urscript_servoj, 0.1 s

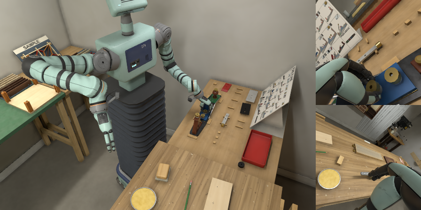R joints 30 114 -28 118 -122 73 -136, 397 -468 419, 0 1 -100, 87 -50 0, 81, tips 13 -10 103, 18 89 104, 3 90 105. L joints -10 22 -18 112 13 -84 76, 347 278 43, 0 0 -100, -89 -45 0, 20, tips 14 -22 105, 20 -54 105, 5 -55 105. Torso joints 432. Base. Camera 971 -768 1081, -55 54 -63, 72 69 -5
servoj([0.5241, 1.9822, -0.4839, 2.0569, -2.1252, 1.2800, -2.3813]) # right
rq_move(0) # right
set_thumb([0.013, -0.010, 0.103]) # right
set_index([0.018, 0.089, 0.104]) # right
set_middle([0.003, 0.090, 0.105]) # right
servoj([-0.1713, 0.3833, -0.3206, 1.9533, 0.2321, -1.4618, 1.3331]) # left
rq_move(192) # left
set_thumb([0.014, -0.022, 0.105]) # left
set_index([0.020, -0.054, 0.105]) # left
set_middle([0.005, -0.055, 0.105]) # left
set_torso([0.432])
set_base([0.000, 0.000, 0.0000])

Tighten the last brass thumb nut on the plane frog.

servoj([0.5249, 1.9785, -0.4820, 2.0533, -2.1264, 1.2843, -2.3859]) # right
servoj([-0.1291, 0.6780, -0.4374, 1.9577, 0.4520, -1.1534, 1.0185]) # left
rq_move(243) # left
set_thumb([0.014, -0.037, 0.101]) # left
set_index([0.019, -0.047, 0.104]) # left
set_middle([0.005, -0.047, 0.103]) # left
set_base([0.000, 0.000, -0.0006])
